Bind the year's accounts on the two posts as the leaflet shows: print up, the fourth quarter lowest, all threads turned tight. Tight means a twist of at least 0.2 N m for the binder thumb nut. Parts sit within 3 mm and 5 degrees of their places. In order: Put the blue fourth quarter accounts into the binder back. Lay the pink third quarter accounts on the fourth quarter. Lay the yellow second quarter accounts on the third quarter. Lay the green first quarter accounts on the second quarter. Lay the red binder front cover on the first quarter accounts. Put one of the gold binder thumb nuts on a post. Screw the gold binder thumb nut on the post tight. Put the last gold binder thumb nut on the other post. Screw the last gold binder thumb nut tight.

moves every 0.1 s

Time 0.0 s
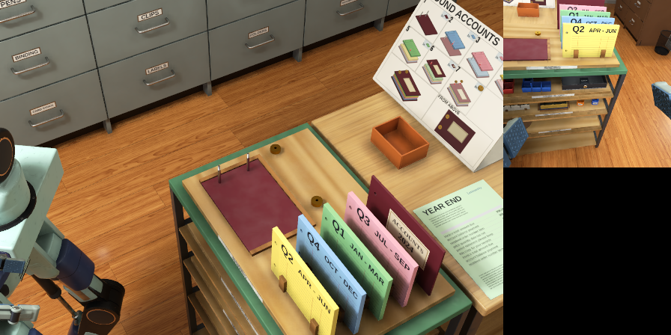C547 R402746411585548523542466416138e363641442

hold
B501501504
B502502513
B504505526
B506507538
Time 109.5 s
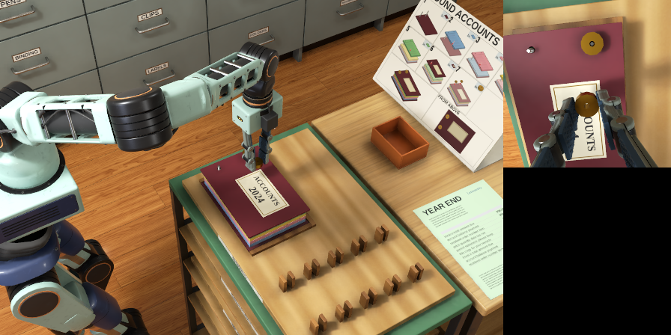C547 R499785523501600499575500566026e451689455

R465501510501467502500
R466503510500467501500
R470503509500471501500e498504494
R475502507500477501500e499505495
R483501504500484501500
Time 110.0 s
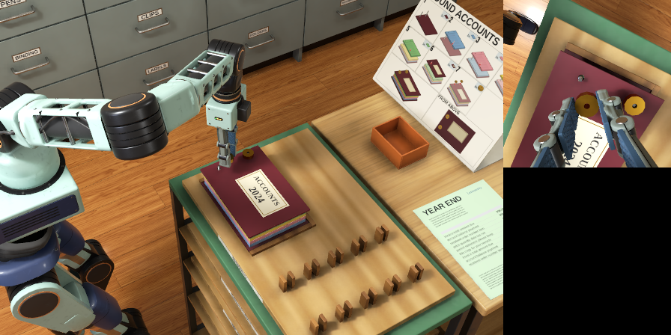C547 R483786527500600500532500595026e449690451

R490500503500490500500
hold
R499500500500499501500
R500500500
hold
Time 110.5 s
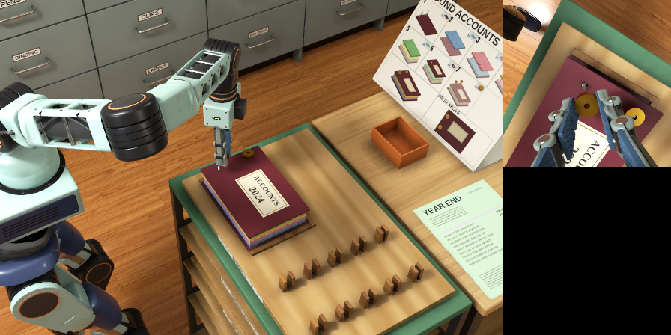C547 R481786528499600499526501597026e449690451

hold
R499501500
R498503500
R497504501500500499500
R497504501
R497504500
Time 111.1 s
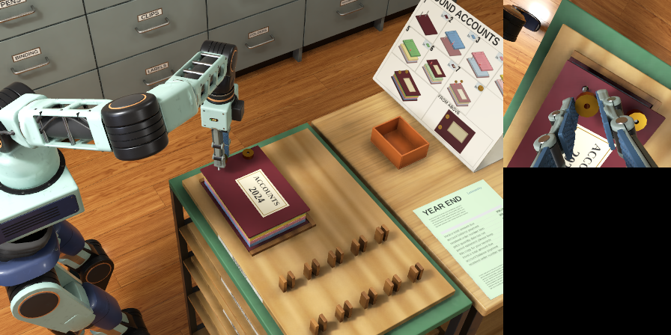C547 R480787528500600499526501597026e450690451

R497504500501500500500
R497505501
R497505501
R497505500
R498505500
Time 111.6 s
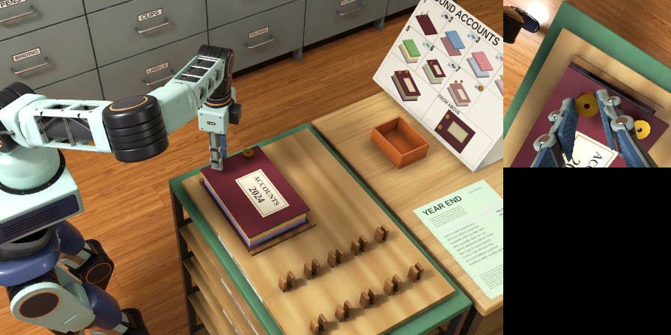C547 R479790528500600500526500597026e450691451

R499505500
R500505500
R500505500
R500505500
R500504500
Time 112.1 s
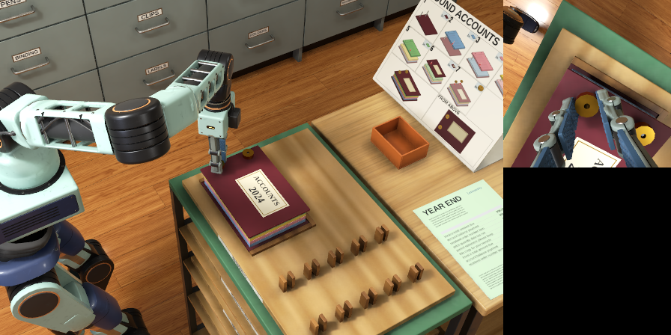C547 R478793528500600500526500597026e451692451

hold
hold
hold
R500502500500522500500e500497502
R500501500500545500500
R500501500499554500500e498487507
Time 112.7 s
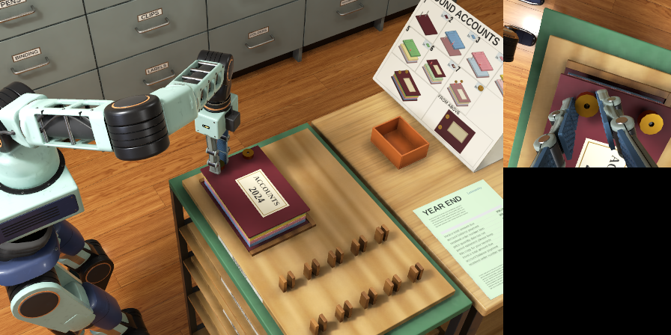C547 R478793528500600500555500583026e450690452

R500501501499553500500
R500501501500555500500
R500501501500555500500e497486509
R501501501499555500500
R501501501499553500500
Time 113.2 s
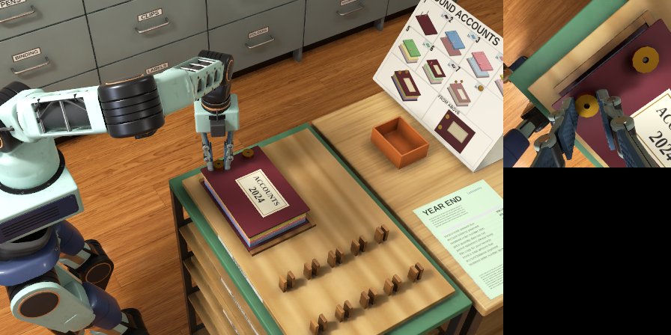C547 R478793528500600500600500498026e448682457

R501501501499554500500e496485512
R501501501500554499500
R501501500500554499500
R501501500499553499500e496485514
R501501500499555500500
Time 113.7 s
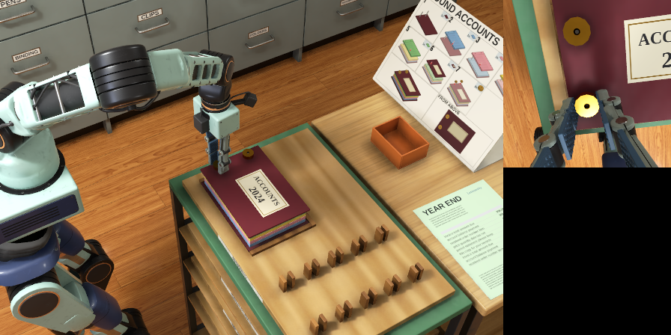C547 R478793528500600500552500414026e446674463

R501501500500554500500
R501501500499554499500
R501501500499553499500
R501501500499554500500e495487518
R501502500499554500500
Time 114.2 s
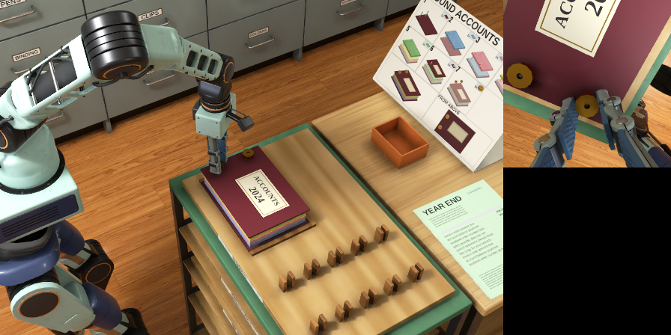C547 R478793528500600501455501410026e442665472

R501501499499554500500
R501501499499555500500
R501502499499554500500e494490520
R501502499499549500500
R501501499499532500500
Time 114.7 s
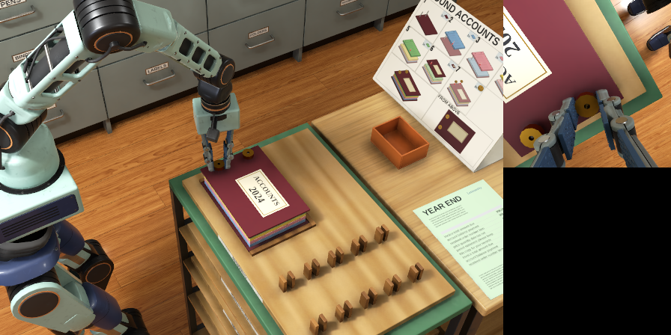C547 R478793528501600501401501488026e439659482

hold
hold
hold
R500500500500500500500
hold
hold
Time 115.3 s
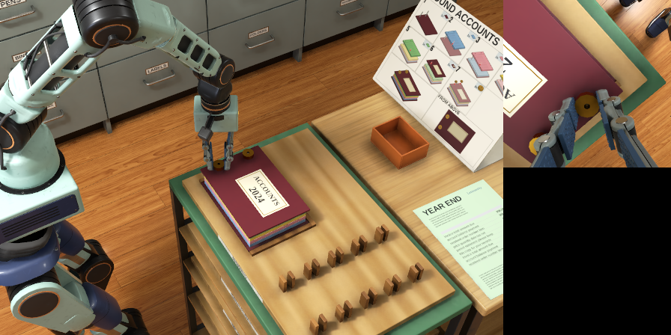C547 R478793528501600501400501499026e438658484

hold
R501501499500498500510
R501501499499492500500
R500501499499474500500
R500501501500456500500
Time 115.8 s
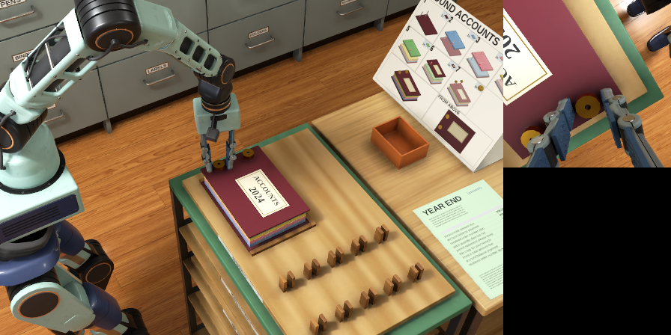C547 R478793528501600500404501472036e439659483

R500500500500447500500
R500500500500446501500
R500500500500445501500e508515478
R500500500501446500500
R500500500501445500500
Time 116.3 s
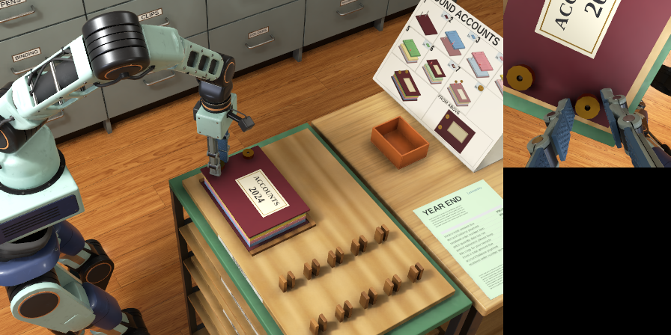C547 R478793528500600500473500404036e443666472

R500500500500446500500
R500500500500446500500e508517482
R500500500500445500500
R500501500501446500500
R500501500501445500500
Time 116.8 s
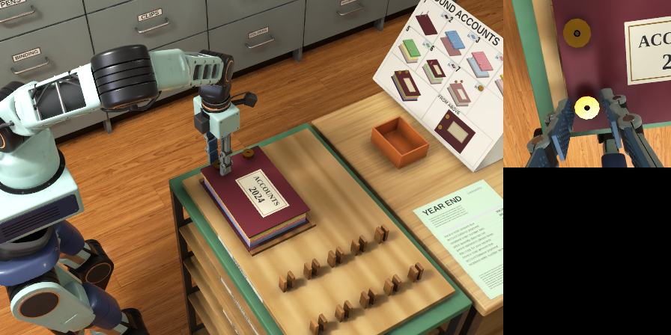C547 R479793528501600500568500427036e446674463

R500500499500445500500e505518484
R500500500500446500500
R500500501500446501500
R500500501500446501500
R500500500500445500500e504517489
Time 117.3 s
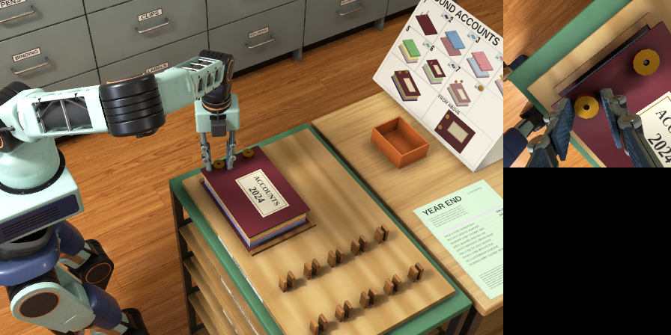C547 R479793528500600500598500520036e449683456

R500500499500445500500
R500500500500446500500
R500500501500445500500e504515492
R500500500500445500500
R500501499500446501500
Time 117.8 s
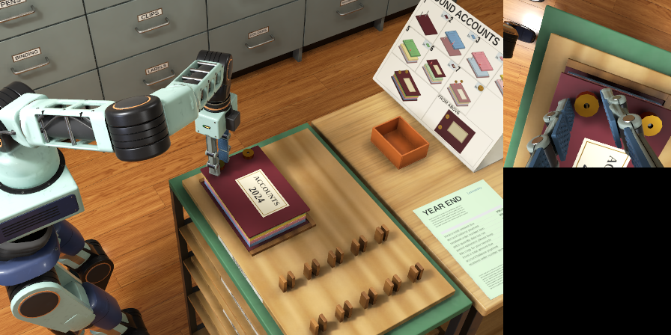C547 R479793528501600500534500594036e451691451

R500500500500445501500e503515494
R500500500500445500500
R500500500500445500500
R500500501500445500500e502512495
R500500501500446501500
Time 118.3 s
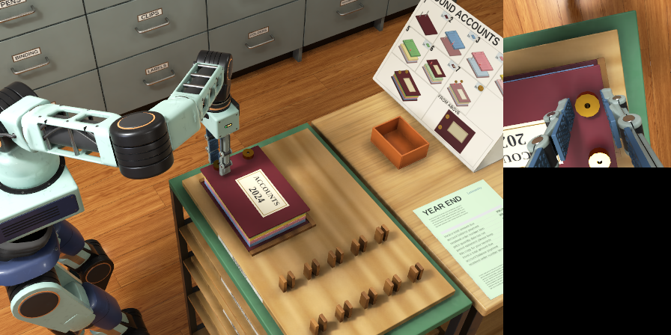C547 R478793528501600500437500578036e452698448

R500500500500449501464
R500500500500470500500
R500500500500496499500e500503498
R500500500500524499500e499498500
R501500500500544500500
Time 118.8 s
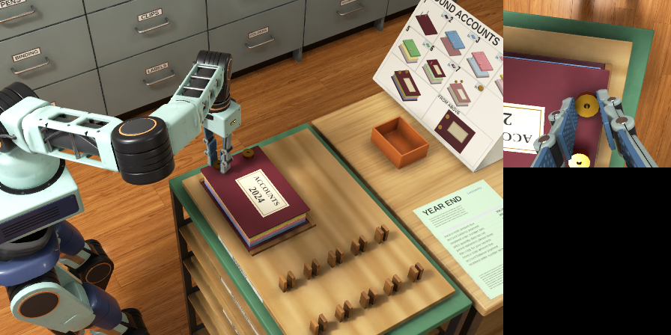C547 R478793528501600500428500570026e452700448

R500500500500553500500e499490505
R500500500500554500500
R500500500500554500500
R500500500499555500500e498487506
R500500500499554500500
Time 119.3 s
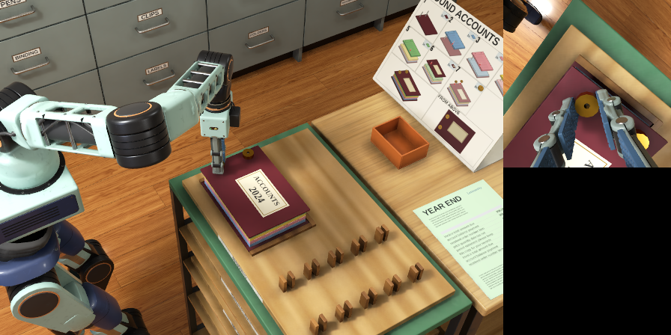C547 R478793528500600500521500598026e451694450

R500500500499554500500e498487507
R500500500499556500500
R500500500499556500500e498486508
R500500500499555500500
R500500500499554500500
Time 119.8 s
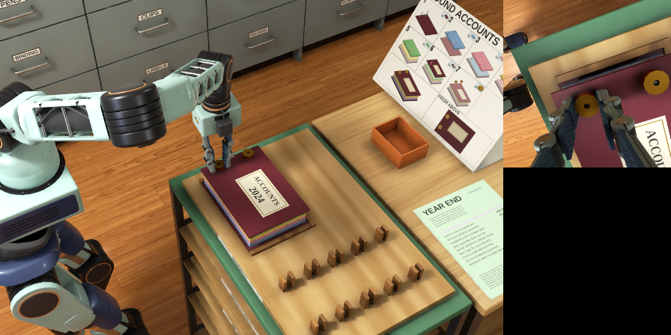C547 R478793528500600500595499532026e449686454

R500500501499555500500e497485510
R500500501499554500500
R501500501500554500500
R501501500500554500500e496485511
R501501500499555499500
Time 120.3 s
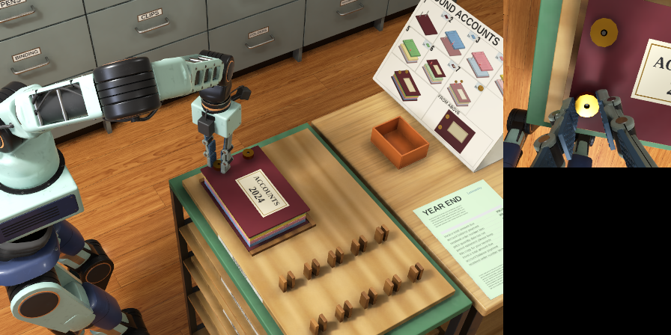C547 R478793528500600500577500437026e447678460

R501501500499555499500e495485514
R501501500499555500500
R501501500500555500500
R501501500499554499500
R501501500499555499500e495484519
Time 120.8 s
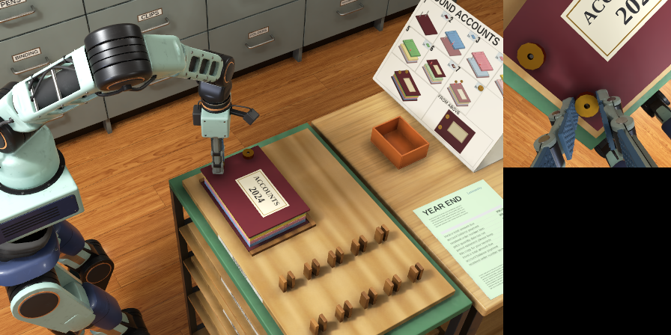C547 R478793528500600500485500401026e444669468

R501501500499554500500
R501501500499554500500
R501501499499555500500
R501501499499555500500
R501501499498554500500e494490520
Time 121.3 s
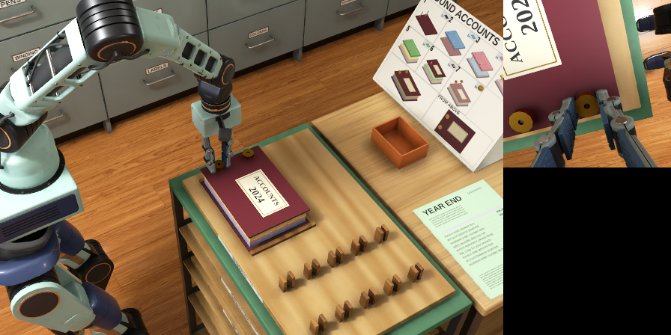C547 R478793528500600501408501460026e440661478

R501501499498550500500
R501501499499533500500
hold
hold
hold
R500500500500500500500
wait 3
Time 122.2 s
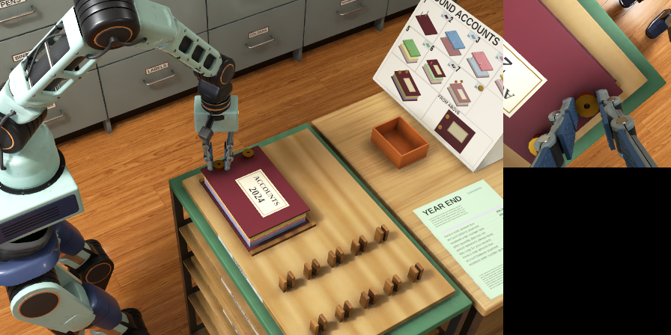C547 R478793529501600500400501499026e439659483

R500500499500498500510
R501501499500493500500
R500501499500474500500
R500500500500455500500
R499500500500448500500
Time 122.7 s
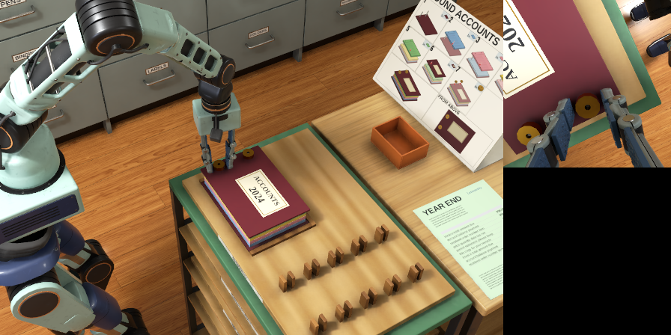C547 R478793528501600500407501463036e440661480

R500500500500446500500
R500500500500445500500e508515479
R500500500500446500500
R500500500500445500500
R500500500500445500500
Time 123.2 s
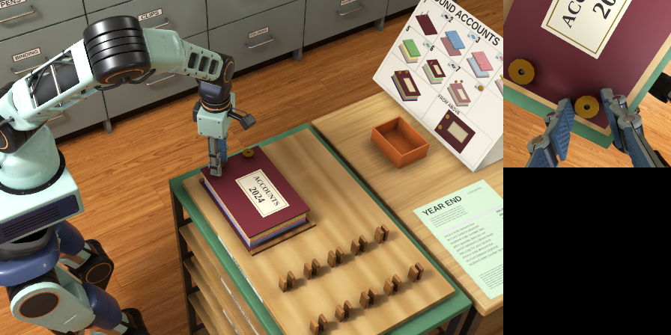C547 R478793528501600500482500402036e443668470

R500501500500445501500e508518481
R500501500500446501500
R501500500501445500500
R500500500501445500500
R500500500500445500500e506518485
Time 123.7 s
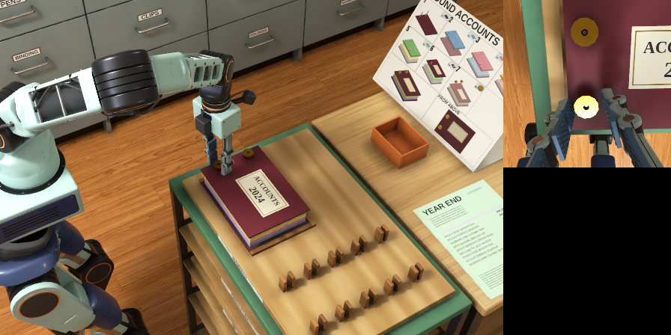C547 R479793528501600500576500435036e447677461

R500500500500446500500
R500500500500447500500
R499501500500445501500
R500501501500446501500e505518489
R501500500500446500500
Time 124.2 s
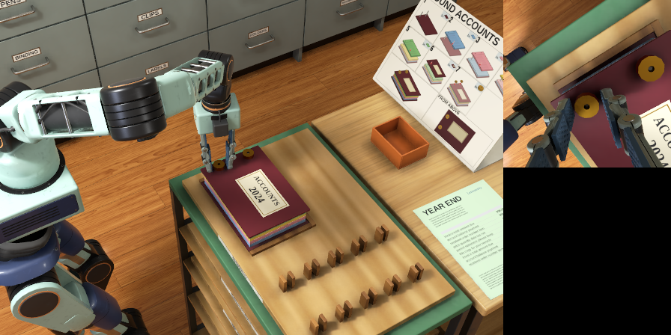C547 R478793528500600500595500531036e450686455

R500500500500446500500
R499500500500446500500e503515492
R500500500501446500500
R500500499500447501500
R500500500500445501500e503514495
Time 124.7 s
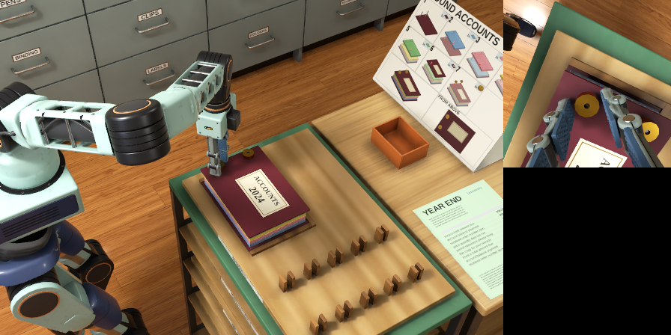C547 R478793528501600500524500597036e451693450

R500500501500445500500
R500500500500446500500e503514496
R500500500500445500500
R500501500500446500500
R500500500500449500464e502510497
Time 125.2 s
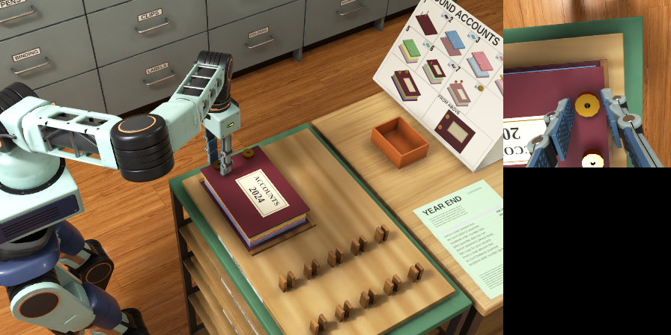C547 R478793528501600500429500571036e452700448

R500500500500470500500
R500500500500495500500
R500500499500523500500
R500500499500544500500e499493504
R500501500499553500500
